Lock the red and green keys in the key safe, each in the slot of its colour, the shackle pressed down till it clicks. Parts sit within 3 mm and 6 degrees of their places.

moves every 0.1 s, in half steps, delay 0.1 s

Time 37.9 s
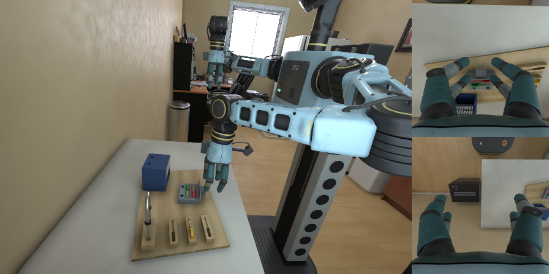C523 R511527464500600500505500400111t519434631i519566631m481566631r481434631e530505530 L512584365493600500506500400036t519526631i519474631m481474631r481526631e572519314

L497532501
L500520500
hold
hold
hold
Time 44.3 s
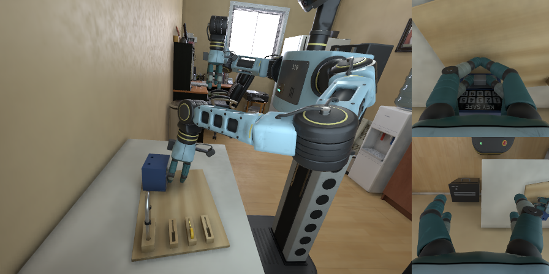C523 R511527464500600500505500400111t519434631i519566631m481566631r481434631e530505530 L485590377482598501501501400000t519505630i519495631m481483631r481516631e553527327

Lt500484490i500527481m500528485r500472485
Lt500498496i500510492m500515493r500486493
Lt500514500i500488499m500499499r500502499
Lt500516501i500480500m500493500r500508500
L502498501t500517502i500480502m500492501r500509501
Lm500492501r500508501
Lm500497501r500504501
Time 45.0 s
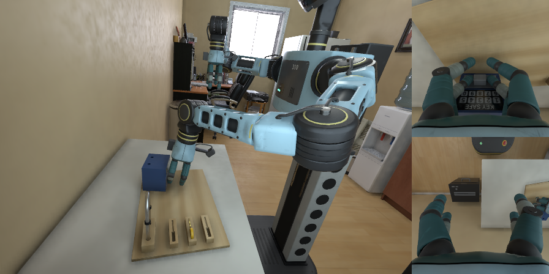C523 R511527464500600500505500400111t519434631i519566631m481566631r481434631e530505530 L485590377482598501501501400027t519522631i519479631m481476631r481524631e553527327

Lr500501500
L506492501m500501500r500499500
L514478500
L524460496500506500500
L533446492501518498500
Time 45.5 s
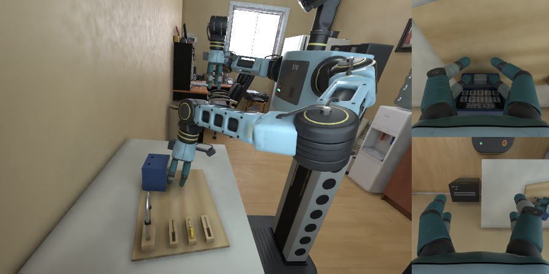C523 R511527464500600500505500400111t519434631i519566631m481566631r481434631e530505530 L486589377482598501501501400034t519525631i519475631m481475631r481525631e553527327

L531432470499540494500
L517416435498564492500
L497408399495582490500
L480408374494594487500
L467414361493596489500
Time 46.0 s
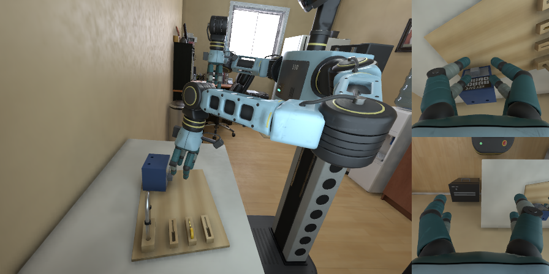C523 R511527464500600500505500400111t519434631i519566631m481566631r481434631e530505530 L489574367487599505467500406034t519525631i519475631m481475631r481525631e560519320

L458422356493598489500
L455434361492594490500
L456448371491588492500
L461464386489580495500
L467480406489572498500
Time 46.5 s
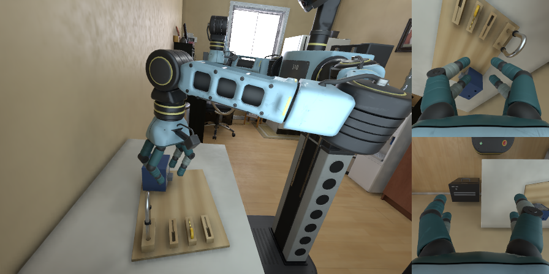C523 R511527464500600500505500400111t519434631i519566631m481566631r481434631e530505530 L481560339498600505417501444034t519525631i519475631m481475631r481525631e556513321

L475494430489560498500
L484508454491546499500
L493512474493532500500
L497510489
hold
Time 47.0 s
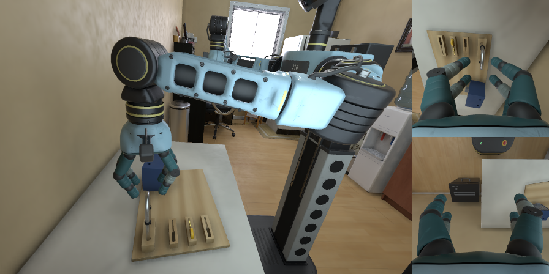C523 R511527464500600500505500400111t519434631i519566631m481566631r481434631e530505530 L477560327500600501403501477034t519525631i519475631m481475631r481525631e553513323

hold
hold
L502498501
L502500501t500495500i500505500m500505500r500495500
L502510501
L502522504t500495500i500505500m500505500r500495500
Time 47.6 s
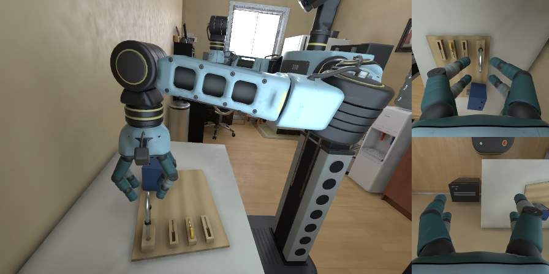C523 R511527464500600500505500400111t519434631i519566631m481566631r481434631e530505530 L477561327500600500402500478028t519522631i519478631m481478631r481522631e553513323

L502536504t500495499i500508498m500508498r500492498
L501544506t500499500i500501500m500501500r500499500
L502546504
L501542503i500498501m500498501r500502501
L503534502
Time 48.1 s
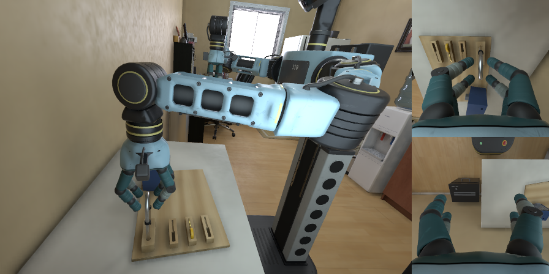C523 R511527464500600500505500400111t519434631i519566631m481566631r481434631e530505530 L477569327500600500402500478022t519519631i519481631m481481631r481519631e553516324

L502524501
L503514502
hold
hold
hold
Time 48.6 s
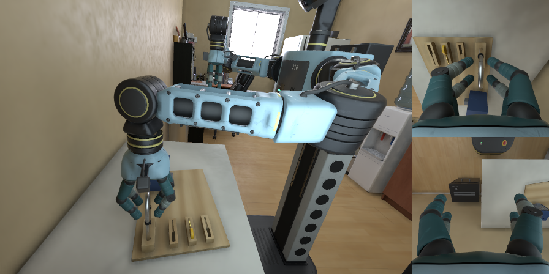C523 R511527464500600500505500400111t519434631i519566631m481566631r481434631e530505530 L477573327500600500402500478023t519519631i519481631m481480631r481519631e554517324

hold
Lt500495500i500505500m500506500r500494500
hold
Lt500495500i500506500r500494500
Lt500495500i500506500m500506500r500494500
Lt500495500i500506500m500506500r500494500
Lt500495500i500506500m500506500r500494500
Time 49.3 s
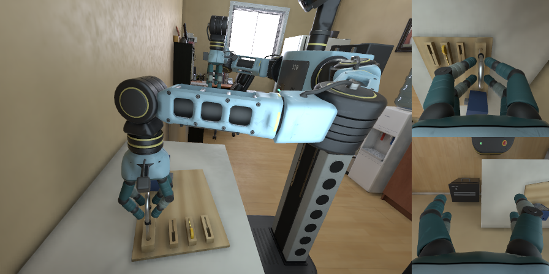C523 R511527464500600500505500400111t519434631i519566631m481566631r481434631e530505530 L477573327500600500402500478009t519513631i519487631m481487631r481512631e554517324

Lt500495500i500506500m500506500r500497500
Lt500498499i500504498m500504498r500496498
Lt500496498i500508496m500509496r500491496
Lt500494496i500510494m500511494r500488494
L501490503t500494497i500510495m500510495r500489495
L502476501i500509496
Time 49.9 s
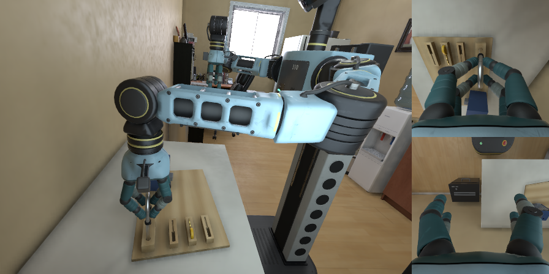C523 R511527464500600500505500400111t519434631i519566631m481566631r481434631e530505530 L477573327500600500402500478003t519510631i519491631m481490631r481510631e554517324

L502456501
L503440502
L501422506500502500500
L499404513500504500500
L494402536500506500500
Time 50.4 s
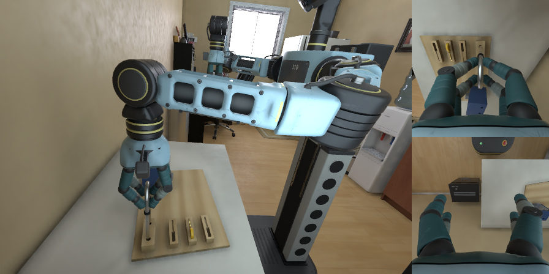C523 R511527464500600500505500400111t519434631i519566631m481566631r481434631e530505530 L477563328500600500402500479003t519510630i519491631m481490631r481510631e553513323

L486416571500508500500
L477436604498510499500
L473452622498512499500e449478548
L469464632500512500500
L470474635500512500500
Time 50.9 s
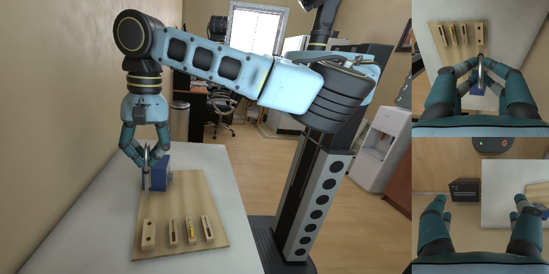C523 R511527464500600500505500400111t519434631i519566631m481566631r481434631e530505530 L473550341500600500401500484003t519510630i519491631m481490631r481510631e547509328

L471482633500512500500
L474488628500512500500
L477496616502510501500
L481504599502510501500
L485510576502508501500
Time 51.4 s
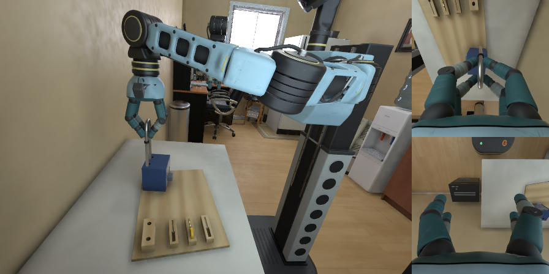C523 R511527465500600500505500400111t519434631i519566631m481566631r481434631e530505530 L466546368500600499400500493003t518510630i519491631m481490631r481510631e536507343

L490516550
L496514528500504500500
L499510513
hold
hold
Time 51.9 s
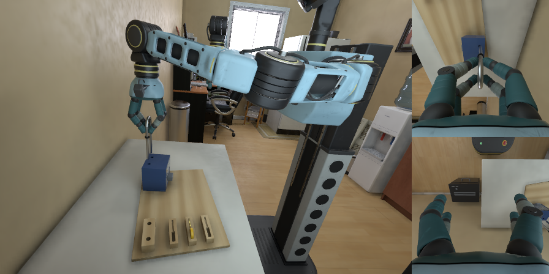C523 R511527465500600500505500400111t519434631i519566631m481566631r481434631e530505530 L464549377501600500400501496003t518510630i519491631m481490631r481510631e533508347

hold
hold
L506504499502500501500
L507510500
L507514500
L507516500
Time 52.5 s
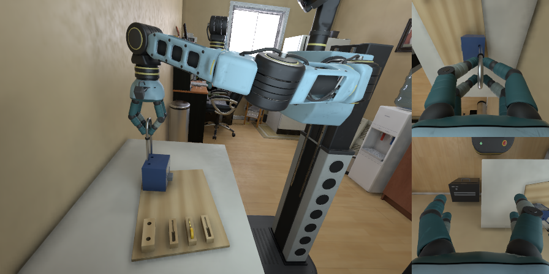C523 R511527465500600500505500400111t519434631i519566631m481566631r481434631e530505530 L464551377500600500400500496003t518510630i519491631m481490631r481510631e534508346

L506516499
L504516500
L503516499
L503514499
L503510499
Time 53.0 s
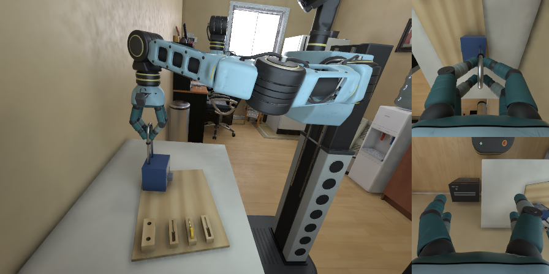C523 R511527465500600500505500400111t519434631i519566631m481566631r481434631e530505530 L465554377500600500400500496003t518510630i519491631m481490631r481510631e534510346

hold
hold
hold
hold
L502510501t500491496i500515493m500516492r500483491
L502524501t500485493i500523488m500524487r500475486
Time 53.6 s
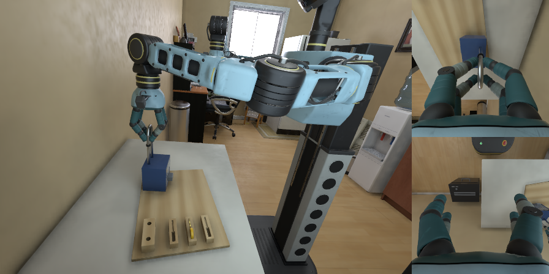C523 R511527465500600500505500400111t519434631i519566631m481566631r481434631e530505530 L465555377500600500400500496003t518510630i519491631m481490631r481510631e534510346

L502542501i500523487m500525486r500475485
L503552499t500485493i500523487
L504556500
L504552500
L504544500
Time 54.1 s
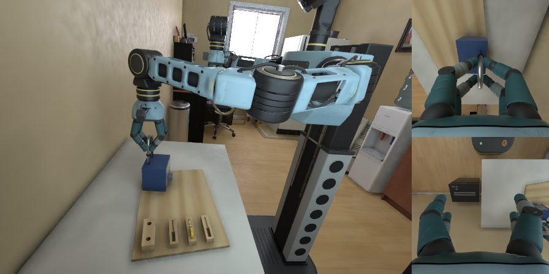C523 R511527464500600500505500400111t519434631i519566631m481566631r481434631e530505530 L465565377500600500400500496001t518509630i519491631m481491631r481509631e535515346

L503536499
L503526499
L502520501
L502512501
hold
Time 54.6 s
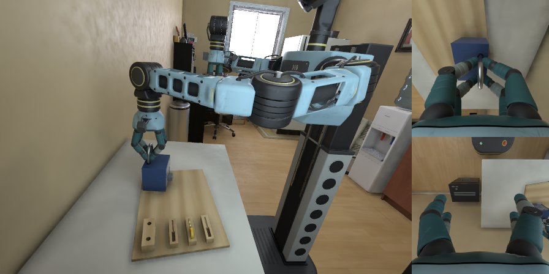C523 R511527465500600500505500400111t519434631i519566631m481566631r481434631e530505530 L465570377500600500400500496001t518509630i519491630m481491631r481509631e535517346

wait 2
L502504501
L502500501
L502496501
L502494501
hold
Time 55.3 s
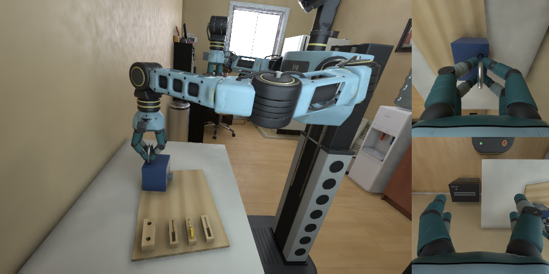C523 R511527464500600500505500400111t519434631i519566631m481566631r481434631e530505530 L465570377500600500400500496001t518509630i519491630m481491631r481509631e535517346

L502494501
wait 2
Lt500493497i500512495m500513494r500487494
Lt500501500i500501500m500501500r500501500
Lt500502500i500498500m500498500r500502500
Lt500504500i500496500m500496500r500504500
Lt500510500i500489499m500490499r500511500
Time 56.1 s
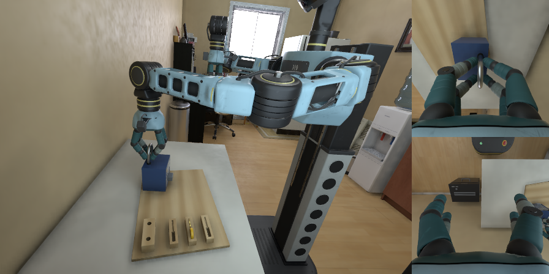C523 R511527464500600500505500400111t519434631i519566631m481566631r481434631e530505530 L464569377500600500400500496007t518511630i519488631m481488631r481511631e535516346

Lt500519500i500479499m500479499r500520500
Li500483500m500483500r500517500
Lt500510500m500489500
hold
hold
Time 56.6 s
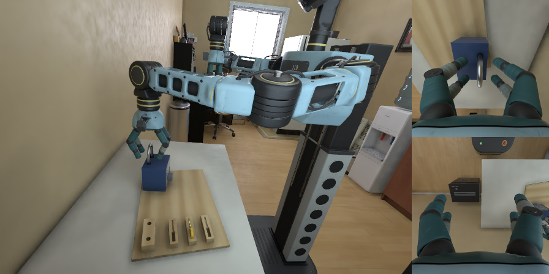C523 R511527465500600500505500400111t519434631i519566631m481566631r481434631e530505530 L464569377500600500400500496043t518530631i519470631m481470631r481529631e535516346

L504490500
L504476500
L503454499
L503436499
L512424503
L531420507
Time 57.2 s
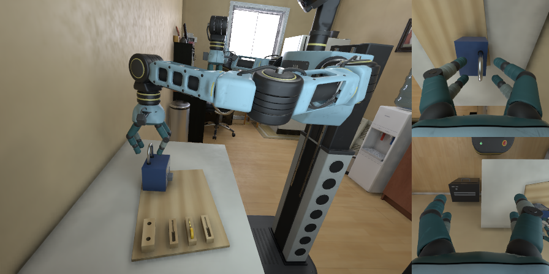C523 R511527464500600500505500400111t519434631i519566631m481566631r481434631e530505530 L465562377500600500400500496044t518530631i519470631m481469631r481530631e535513345

L550426510
L568438512
L574452513
L571464514
L558478513
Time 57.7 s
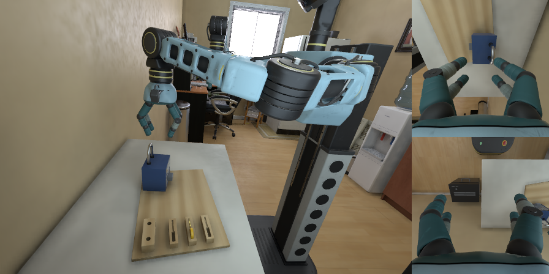C523 R511527464500600500505500400111t519434631i519566631m481566631r481434631e530505530 L475550379499600500400499496044t518530631i519469631m481469631r481530631e539510338

L543490510
L529500506
hold
hold
hold
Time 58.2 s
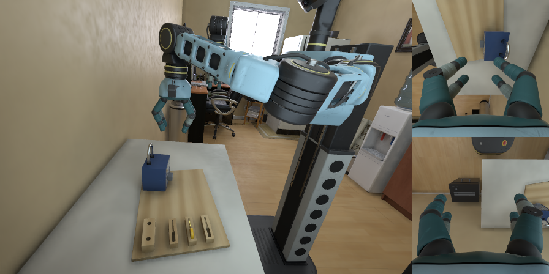C523 R511527464500600500505500400111t519434631i519566631m481566631r481434631e530505530 L482548381500600500400500496044t518530631i519469631m481469631r481530631e541510335

hold
hold
hold
hold
hold
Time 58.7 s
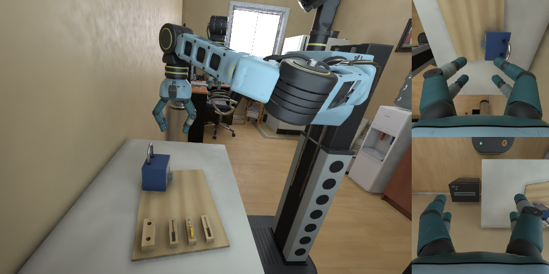C523 R511527464500600500505500400111t519434631i519566631m481566631r481434631e530505530 L482548381500600500400500496044t518530631i519469631m481469631r481530631e541510335

hold
hold
hold
hold
hold
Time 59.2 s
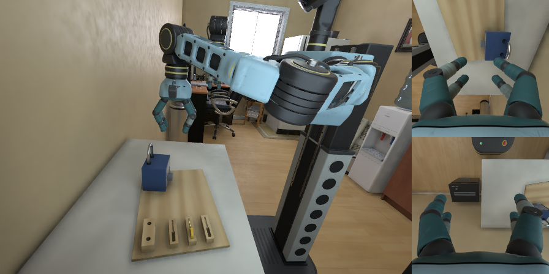C523 R511527464500600500505500400111t519434631i519566631m481566631r481434631e530505530 L482548381500600500400500496044t518530631i519469631m481469631r481530631e541510335

done
